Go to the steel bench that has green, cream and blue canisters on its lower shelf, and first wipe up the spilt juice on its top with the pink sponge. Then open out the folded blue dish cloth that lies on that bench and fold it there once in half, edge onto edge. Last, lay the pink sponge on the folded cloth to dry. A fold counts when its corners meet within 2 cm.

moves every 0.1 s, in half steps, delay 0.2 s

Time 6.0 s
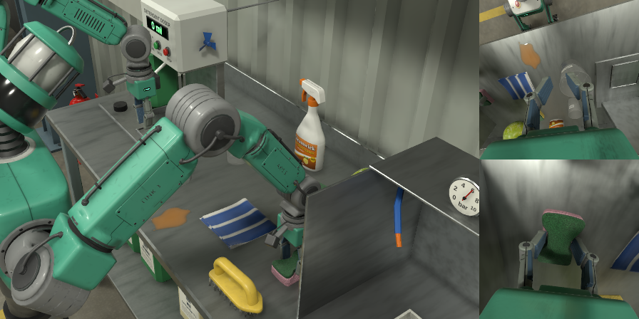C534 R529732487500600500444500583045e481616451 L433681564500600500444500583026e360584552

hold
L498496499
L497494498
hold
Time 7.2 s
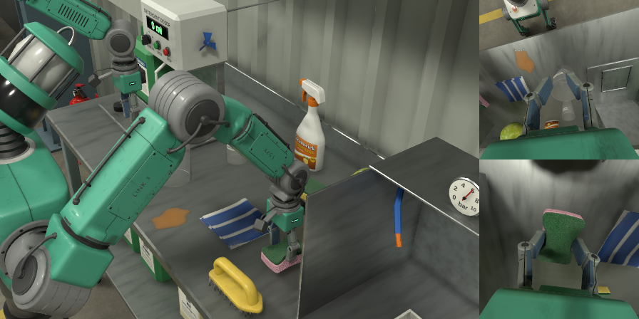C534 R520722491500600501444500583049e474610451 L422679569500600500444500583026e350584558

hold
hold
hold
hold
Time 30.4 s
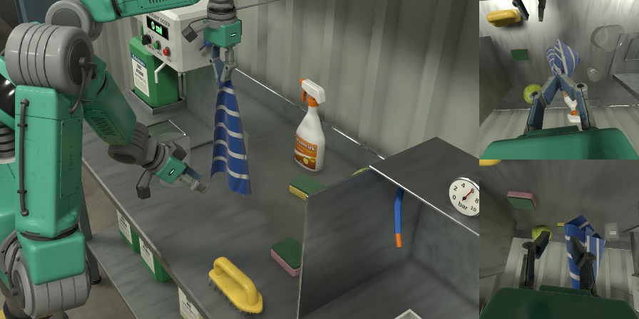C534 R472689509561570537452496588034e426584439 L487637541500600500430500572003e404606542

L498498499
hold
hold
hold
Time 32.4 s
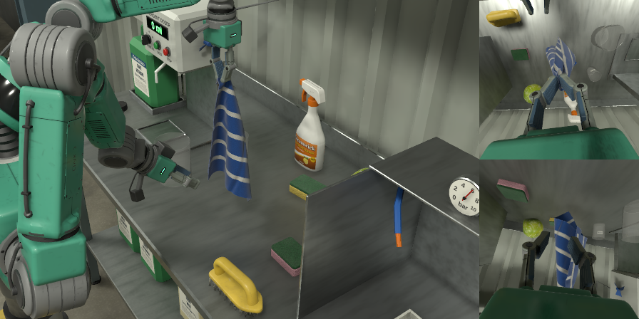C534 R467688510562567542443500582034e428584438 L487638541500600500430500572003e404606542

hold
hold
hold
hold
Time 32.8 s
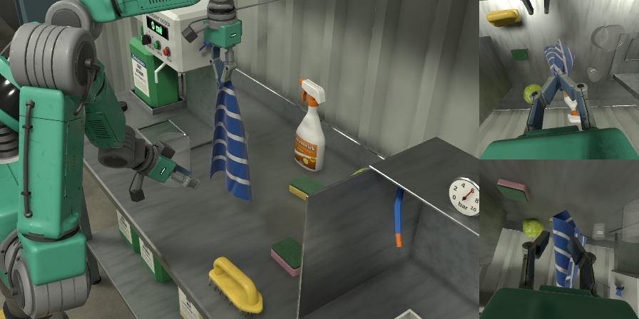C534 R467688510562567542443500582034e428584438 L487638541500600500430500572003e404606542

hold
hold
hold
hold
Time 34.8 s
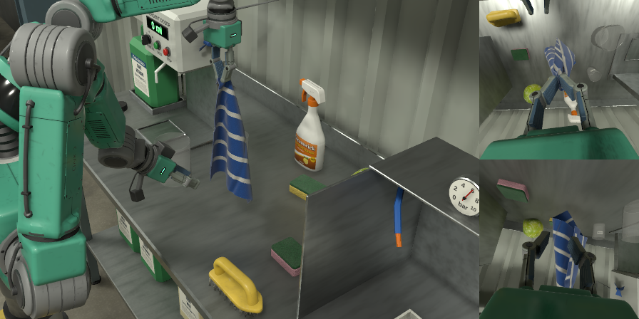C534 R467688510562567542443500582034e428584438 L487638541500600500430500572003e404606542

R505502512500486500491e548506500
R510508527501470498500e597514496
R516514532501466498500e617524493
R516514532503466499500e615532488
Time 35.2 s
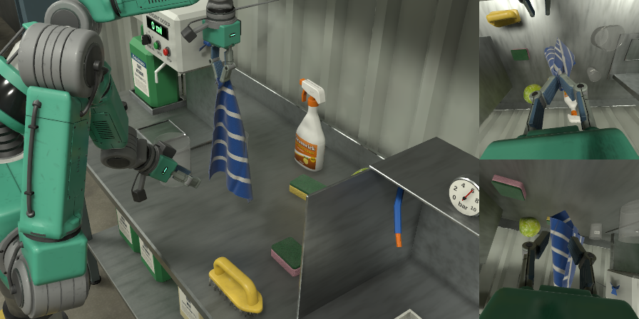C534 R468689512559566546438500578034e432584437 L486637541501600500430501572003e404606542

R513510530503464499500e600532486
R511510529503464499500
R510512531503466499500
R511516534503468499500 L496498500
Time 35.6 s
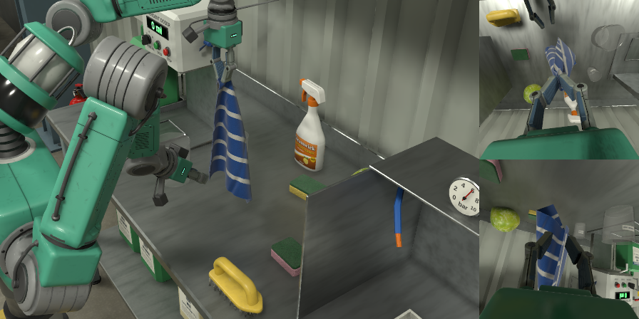C534 R472692519545566561419500559025e454590435 L487638541500600500430500572003e404606542

R514524540501476498500
R517534547501486498500
R515534546501492498500e536542542
R511528536e521532535
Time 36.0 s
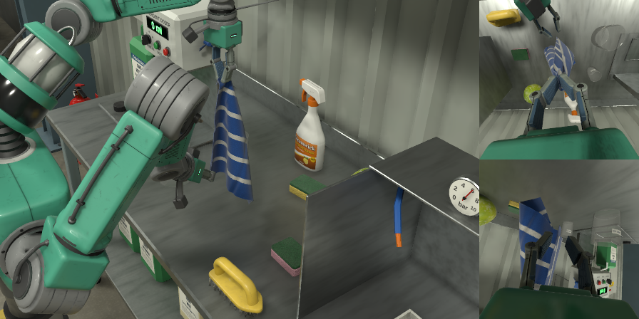C534 R475697527532565569409500542025e469598434 L487638540500600500430500572003e404606542

R503514518
hold
hold
R497496501500500500474
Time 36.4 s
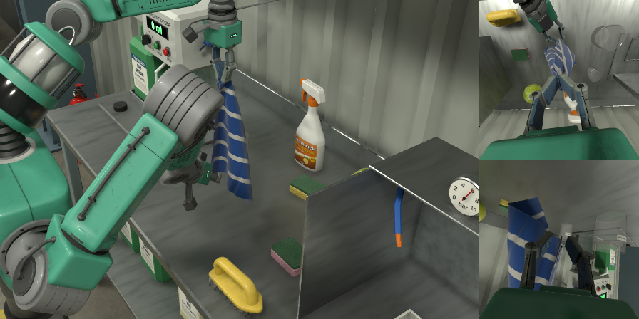C534 R478703534531564570408500540025e474604441 L487638541500600500430500572003e404606542

hold
hold
hold
hold
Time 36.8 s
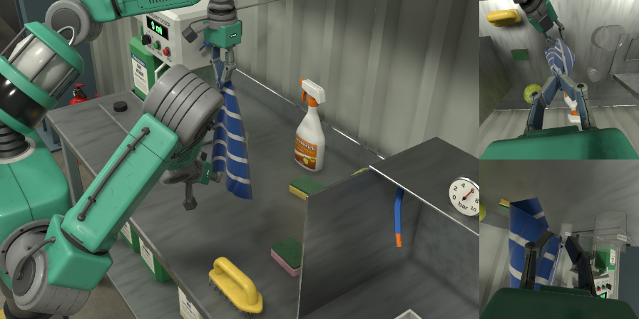C534 R478703534531564570408500540025e474604441 L487638540500600500430500572003e404606542

hold
hold
hold
hold
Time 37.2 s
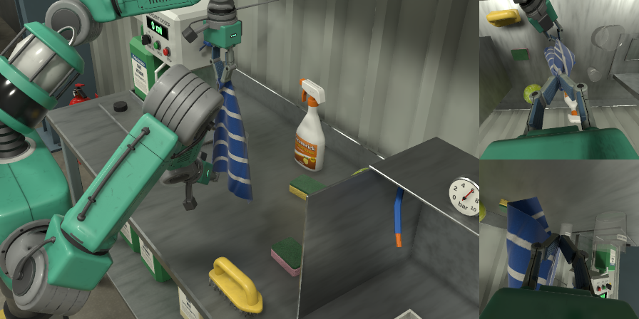C534 R478703534531564570408500540002e474604441 L487638540500600500430500572003e404606542

hold
hold
hold
hold
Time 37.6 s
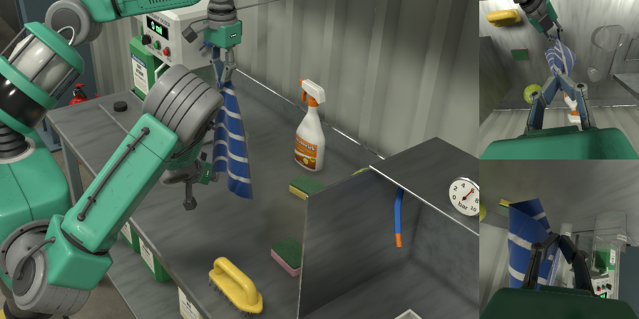C534 R478703534531564570408500540002e474604441 L487638540500600500430500572003e404606542

hold
hold
hold
hold
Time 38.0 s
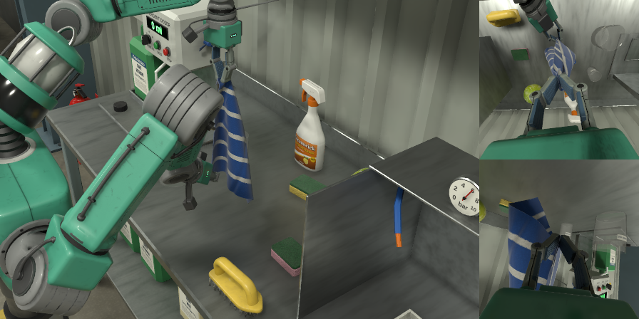C534 R478703534531564570408500540002e474604441 L487638540500600500430500572003e404606542

hold
hold
Re525516493
Re545530482
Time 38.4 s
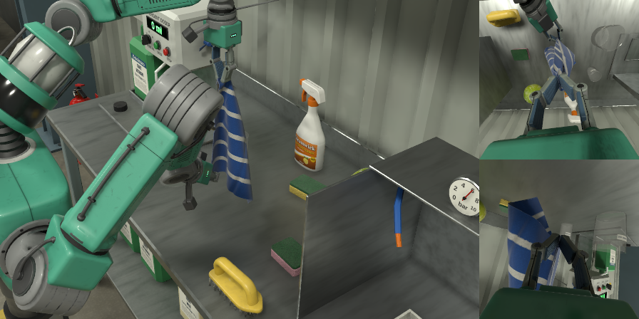C534 R478703534531564570408500540002e474604441 L487638540500600500430500572003e404606542

Re554540478
R500494496500502500500e549538475 L498498503
R515486474499506502500 L503504518505502496500
R531474451495510504500 L511510536507504492500
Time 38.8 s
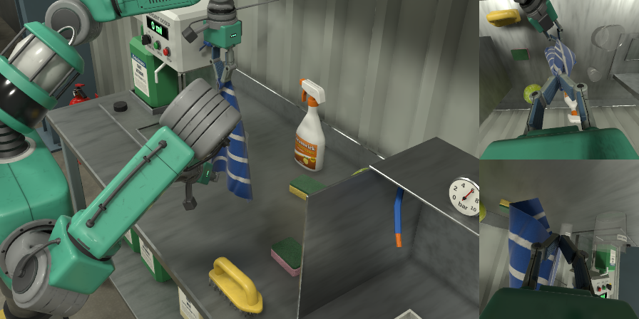C534 R478703534531564570408500540002e481609438 L487638541500600500430500572003e404606542

R546456444492514507500 L516514548509504489500
R557440450491518508500 L521516556512504486500
R564430465489518507500 L521518560513506485500
R567424481490518506500e428440481 L521518563512506484500
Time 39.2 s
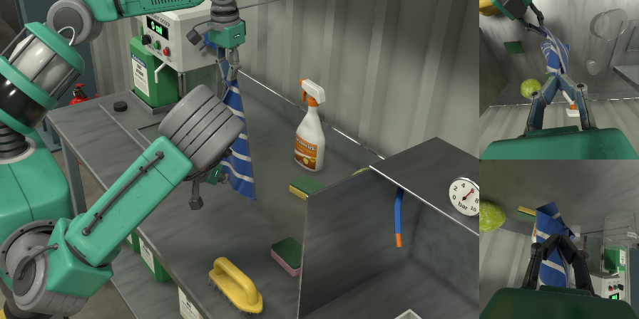C534 R486696524534568565412498548002e482606427 L491641549506600505432501574003e404606544

R570422499491520504500e457468491 L520518565511506485500
R575428511492520507500e499498495 L523518564512506486500
R577438523491518508500e533522503 L525520561513506485500
R578444529491518508500e547536515 L524518558513506485500
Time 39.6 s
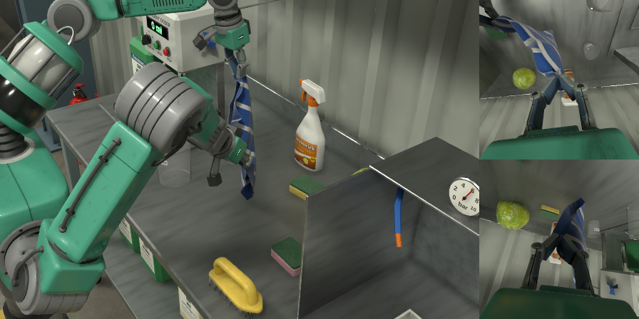C534 R502681520539574555420498559002e469594420 L496645562517598513436501577003e403606549

R578448533492518507500e542538531 L523516560512506486500
R577450539492518507500e535538548 L522516561511506485500
R579450543492518507500e528540564 L521518560511506485500
R578452545491520504500e521542576 L519516559511506485500
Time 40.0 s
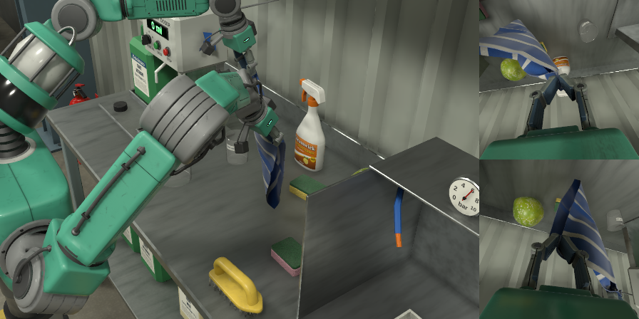C534 R519669527540580545428497570002e477600422 L502649575528594521439501580003e402607553

R576452544492518502500 L517512551510504487500
R573454542494518503500 L513510542509504489500
R560462532495514504500 L510508531507504492500
R543470522496510502500 L507504525506502494500e508518518
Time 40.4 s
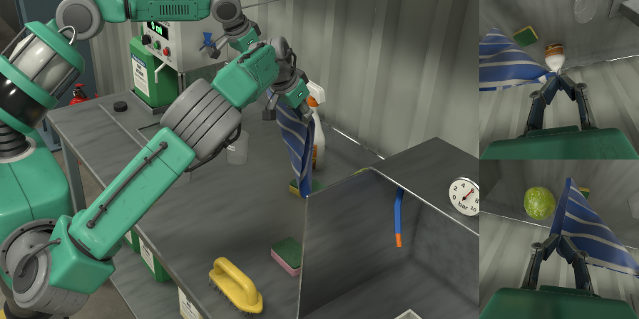C534 R537660536541585533438499578002e481608437 L507653587537589526442501582003e402609558

R522482510498506499500 L500500512e506516513
hold
hold
L498496496
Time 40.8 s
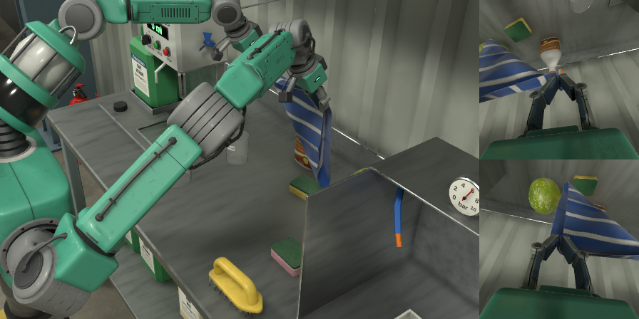C534 R545655541541587528443500582002e481616450 L509655592541587528444500583003e402611561

hold
hold
hold
hold
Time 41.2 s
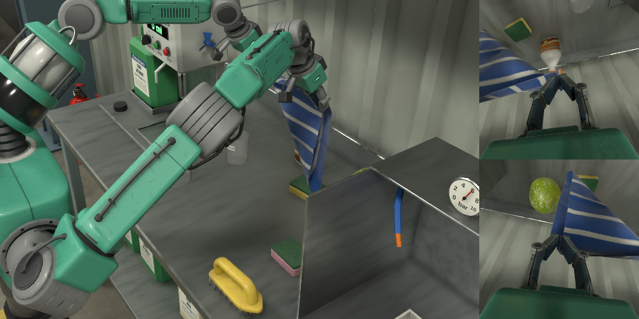C534 R545655540542586528443500582002e481616450 L509655591541587528443500582003e403611561

R496498495
hold
hold
R497496498
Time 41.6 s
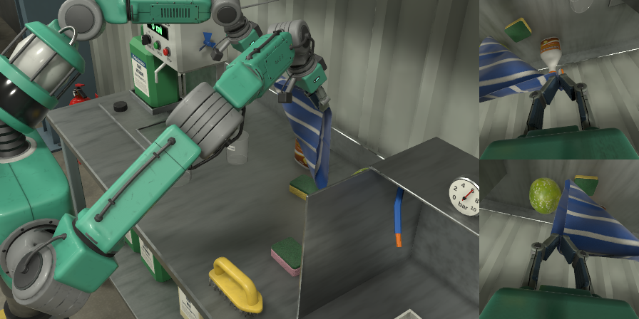C534 R545655540542586528443500582002e481616450 L509655591541587528443500582003e403611561

hold
hold
hold
hold
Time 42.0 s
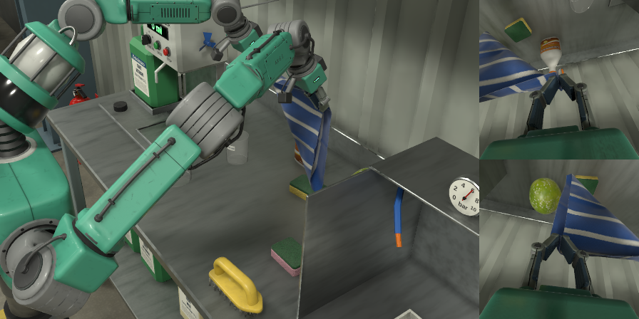C534 R545655540542586528443500582002e481616450 L509655591541587528443500582003e402611561

hold
hold
hold
hold
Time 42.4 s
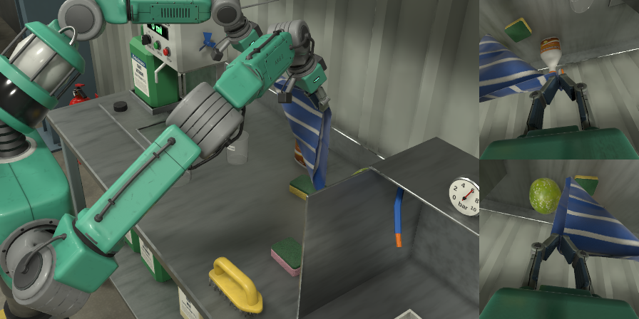C534 R545655540542586528443500582002e481616450 L509655591541587528443500582003e402611561

R496496500495490497500
R492496502489478496500
R491498504485472494500
R491498504485470494500
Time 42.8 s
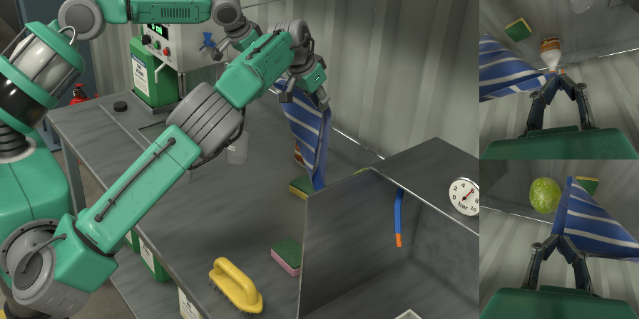C534 R545655540541587528439503579002e481616450 L509655591541587528443500582003e402611561

R492496502485472494500
R490496501488472493500
R490498501488470493500
R492498502485470494500
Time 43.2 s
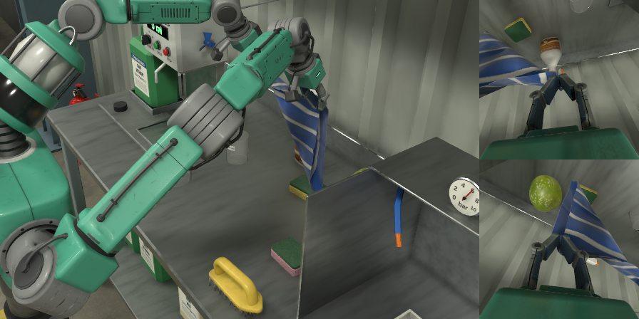C534 R543655541539588527424514563002e481618452 L509655591541587528443500582003e402611561

R491498504485472494500
R491498504485472494500
R490496501486472492500
R490496501488474493500
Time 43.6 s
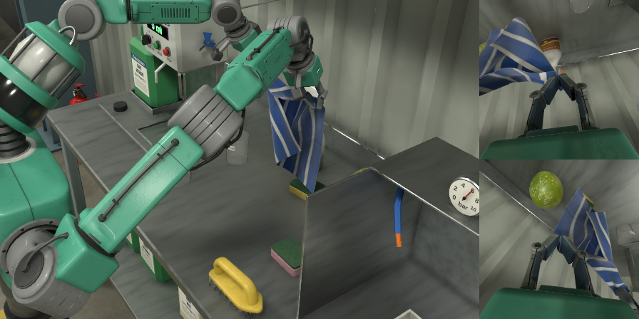C534 R542655542537589526413523543002e481619454 L509655591541587528443500582003e402611561

R493496500493482496500
hold
hold
hold
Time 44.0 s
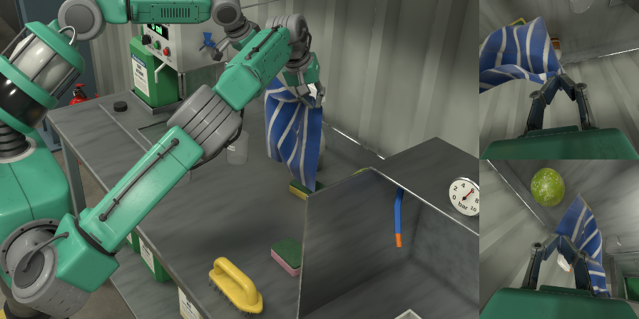C534 R541655543536590525408529527002e481620455 L509655591541587528443500582003e403611561

hold
hold
hold
hold
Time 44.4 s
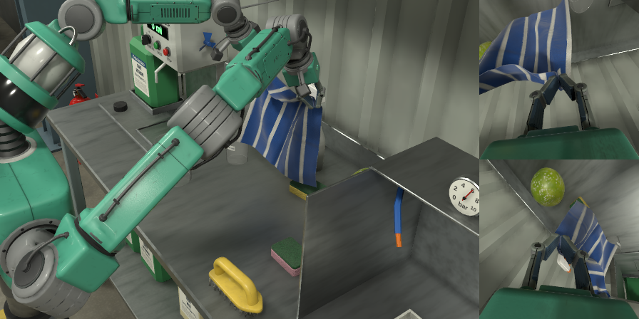C534 R541655543536590525408529527002e481620455 L509655591541587528443500582003e402611561

hold
hold
hold
hold
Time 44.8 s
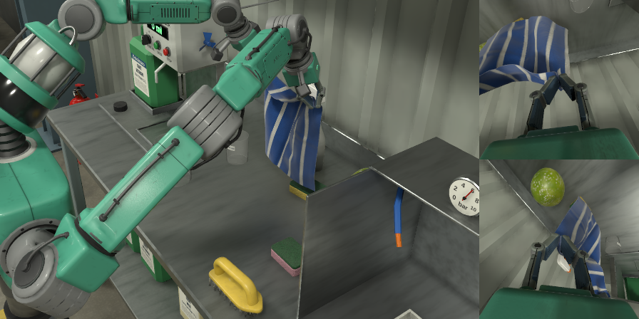C534 R541655543536590525408529527002e481620455 L509655591541587528443500582003e402611561

hold
hold
hold
hold
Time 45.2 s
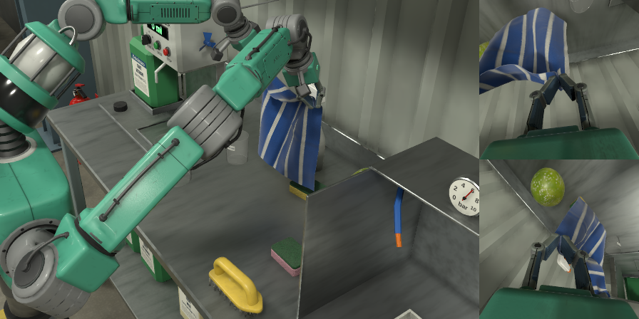C534 R541655543536590525408529527002e481620455 L509655591541587528443500582003e402611561

hold
hold
hold
hold
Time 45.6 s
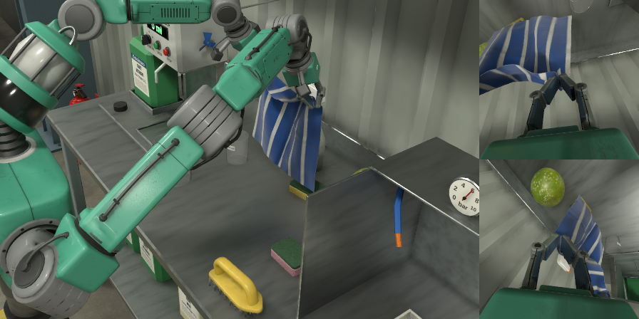C534 R541655543536590525408529527002e481620455 L509655591541587528443500582003e402611561

hold
hold
hold
hold
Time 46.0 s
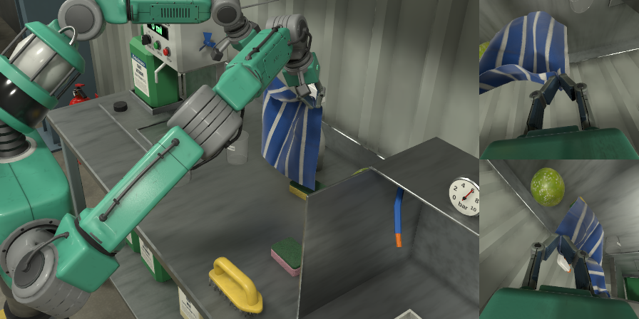C534 R541655543536590525408529527002e481620455 L509655591541587528443500582003e402611561

hold
hold
R487526483497510505500e514510492 L482524487499502502500
R475554467496520511500e521506475 L465554477496502507500
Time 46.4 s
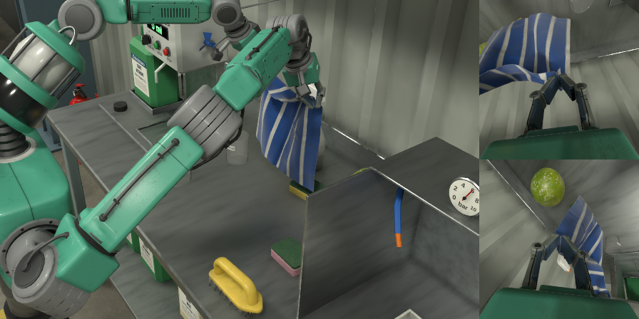C534 R541655543536590525408529527002e481620455 L509655591541587528443500582003e402611561

R468570456495524516500e520500470 L453570469495500509500
R462574453497526517500 L451572465492500509500
R455572453496526519500 L448570463492500509500
R448572454494528518500 L441570462491500511500
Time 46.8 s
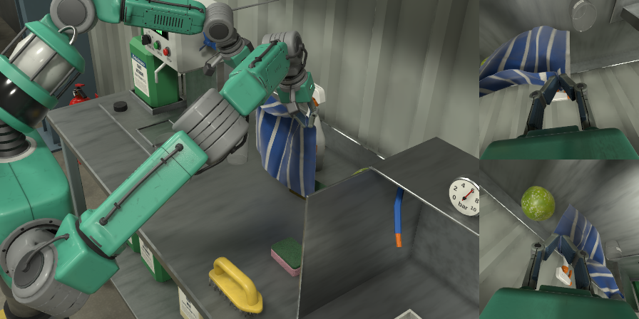C534 R536667537532593518411522540002e484619449 L502667586537589525444500583003e398607562

R444566454494528518500 L441566459493500512500
R438562455496528519500e511502481 L437564457493500512500
R438560455496526519500e513506482 L438562455494500510500
R438560455496526519500e511504485 L437562457491500511500
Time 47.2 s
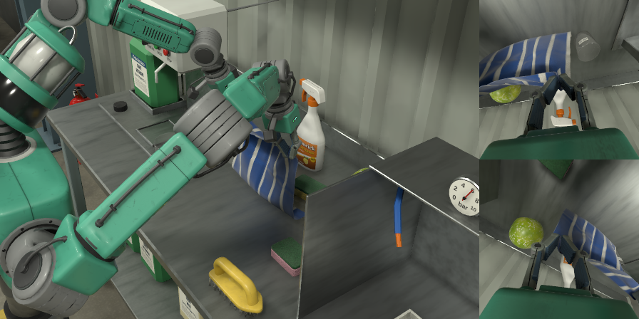C534 R525683527522597510419513557002e485616443 L490683578530593520444500583003e394603561

R437560457494528518500e509504489 L437560457491500511500
R437560457494528518500 L437560457492500509500
R437562457496528519500 L435562456494500510500e503504502
R437562457497526517500 L437562457493502512500e507508504
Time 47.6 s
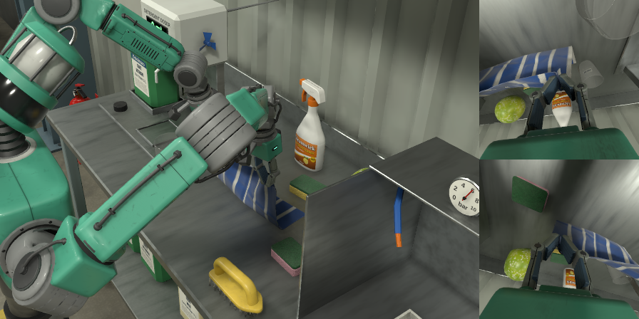C534 R512697518511599504431505572002e487615438 L477697569523596515443500582003e391600560

R439564458496518511500 L439564458491502511500e513510501
R438564460498508508500 L439566458491500511500e518512497
R441564459 L441566459492500509500e521514496
R442564460 L441566459494500510500e525518496
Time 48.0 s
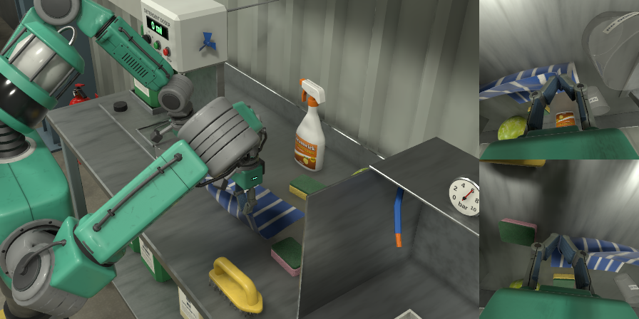C534 R499712509501600500443501582002e488615435 L464711560515598510444500583003e392600559

R441564459 L438564460494500510500e526520494
R438562460 L438562460492500509500e527520493
R437554457 L434556458492500509500
R437546457 L435548456492500509500
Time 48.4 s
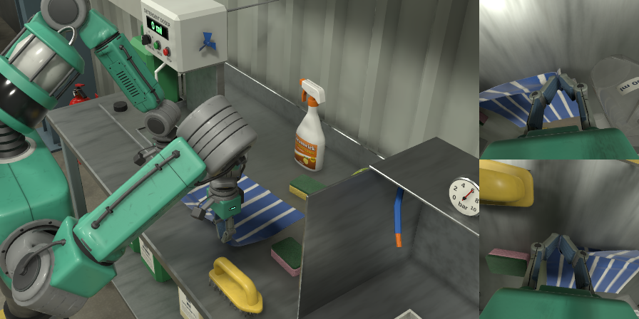C534 R486726500500600500443500582002e488615436 L451726551508600505444500583003e396603556

R445534464 L446534462495500509500
R459522472 L459522472496500507500
R477510484 L477510484
hold
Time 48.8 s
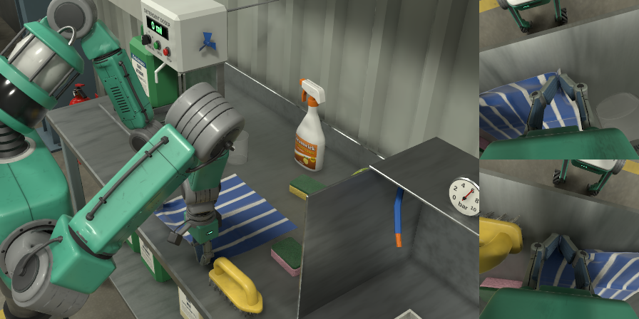C534 R474736492500600500443500582002e483613443 L439735543501600501444500583003e400605552

hold
R498498499500502500500
L497498501
R498496499
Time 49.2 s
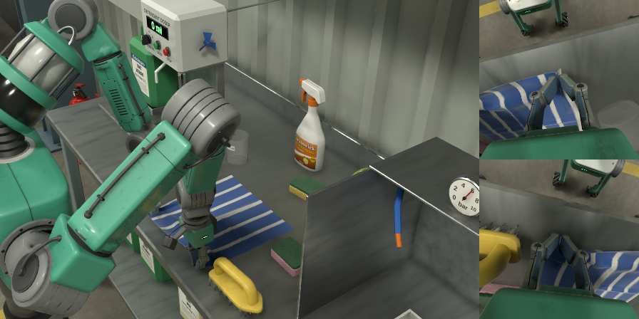C534 R472737491500600500443500582002e481612445 L437737542500600500444500583003e401605551

hold
hold
R499498502
L500498500
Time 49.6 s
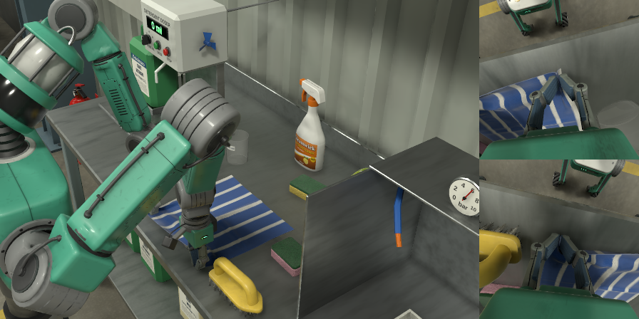C534 R472737491500600500444500583002e481612445 L437737542500600500444500583003e401606551

R499496502
hold
hold
hold
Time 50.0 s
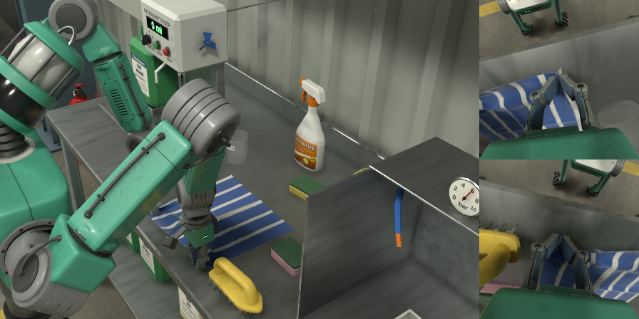C534 R472737491500600500444500583002e481612445 L437737542500600500444500583003e401606551

R493498496e504504500
R488498493500500500517e502502501 L498498499500500500523
R490498494e500502500
R491498495e500502500 L497498501
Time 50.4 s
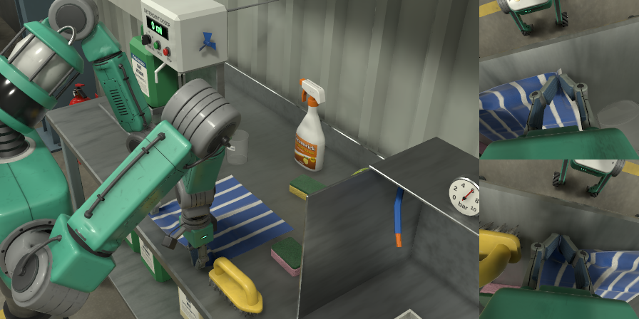C534 R472737491500600500443500582002e481612445 L437737542500600500444500583003e401606551

R491498495 L491496508
R490496494 L487496515
R490496494 L489498512
R491492495 L495492504500500500491
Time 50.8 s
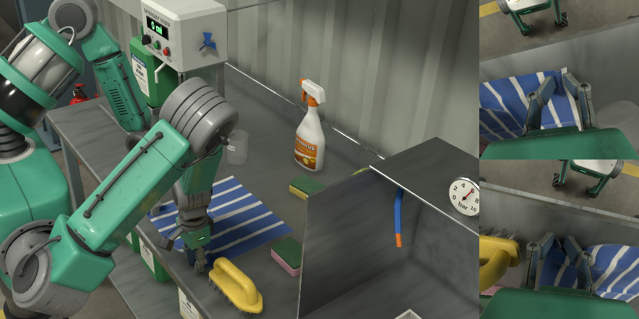C534 R470737490500600500444500583019e480611445 L436737543500600500443500582026e401606552

R495466497500506500500 L497466501500494500500
R498438499500514500500e501476454 L500440500500486500500
R505428503501524498500e498474451 L502430504500476500500
R514434508500534500500 L511436509500466500500
